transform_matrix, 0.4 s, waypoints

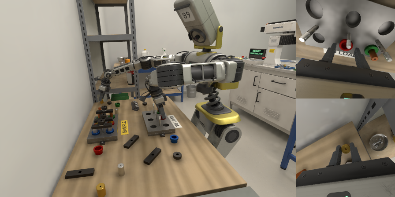R 677 -384 45, 37 -10 -92, -27 -96 0, 25. L 294 23 55, -24 0 -97, -1 -100 0, 52. Base. Camera 494 814 440, -14 -93 -33, -99 17 -4
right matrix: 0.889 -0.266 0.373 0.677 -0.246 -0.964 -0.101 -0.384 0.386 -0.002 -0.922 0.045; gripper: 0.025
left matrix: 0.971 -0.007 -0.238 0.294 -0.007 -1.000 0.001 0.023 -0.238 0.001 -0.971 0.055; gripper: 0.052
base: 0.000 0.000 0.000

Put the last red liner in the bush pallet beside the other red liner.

right matrix: 0.893 -0.246 0.378 0.631 -0.227 -0.969 -0.096 -0.335 0.390 0.000 -0.921 0.078; gripper: 0.000
left matrix: 0.976 -0.007 -0.216 0.329 -0.006 -1.000 0.004 0.044 -0.216 -0.003 -0.976 0.102
